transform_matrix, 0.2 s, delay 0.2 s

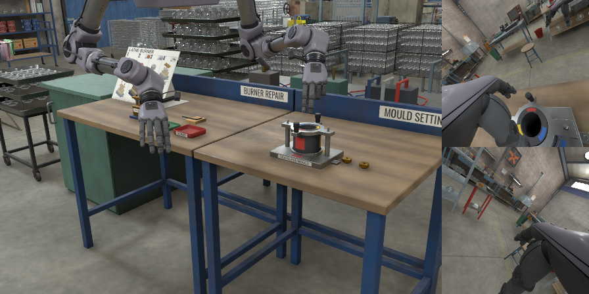R 282 -264 142, 26 -14 -95, 87 -40 30, 96, tips 15 -12 123, 26 105 124, 5 106 125, -16 106 122, -40 102 103. L 344 253 182, -2 -3 -100, -67 74 -1, 96, tips 16 12 123, 26 -106 124, 5 -107 125, -11 -40 67, -27 -37 60. Base. Camera 1312 -832 552, -76 56 -33, 61 79 -4
right matrix: 0.424 0.866 0.264 0.282 0.906 -0.402 -0.135 -0.264 -0.011 0.297 -0.955 0.142; gripper: 0.096; thumb: 0.015 -0.012 0.123; index: 0.026 0.105 0.124; middle: 0.005 0.106 0.125; ring: -0.016 0.106 0.122; little: -0.040 0.102 0.103
left matrix: -0.738 -0.674 -0.022 0.344 -0.674 0.738 -0.030 0.253 0.036 -0.008 -0.999 0.182; gripper: 0.096; thumb: 0.016 0.012 0.123; index: 0.026 -0.106 0.124; middle: 0.005 -0.107 0.125; ring: -0.011 -0.040 0.067; little: -0.027 -0.037 0.060
base: 0.000 0.000 0.000

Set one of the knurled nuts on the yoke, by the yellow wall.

left thumb: 0.015 0.013 0.123; index: 0.026 -0.106 0.125; ring: -0.011 -0.040 0.066
base: 0.002 -0.014 0.000
